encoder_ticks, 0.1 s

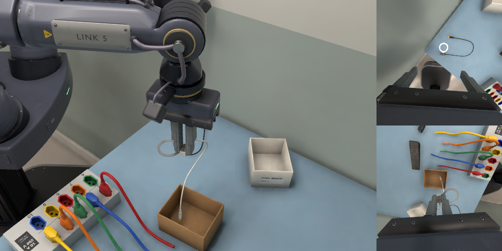R joints 18 37 20 57 -32 87 -73, 568 -361 224, 0 -1 -100, -95 31 -1, 11. L joints -30 46 0 70 -18 75 37, 514 -12 189, 0 0 -100, 0 -100 0, 110. Torso joints 460. Camera 596 -797 670, -3 74 -67, 100 4 -1
2254,2466,2271,2699,1682,3036,1219,11,1706,2569,2050,2849,1843,2902,2465,110,460

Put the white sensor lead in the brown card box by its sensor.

2255,2464,2244,2754,1695,2980,1462,0,1706,2568,2050,2849,1843,2901,2465,110,460
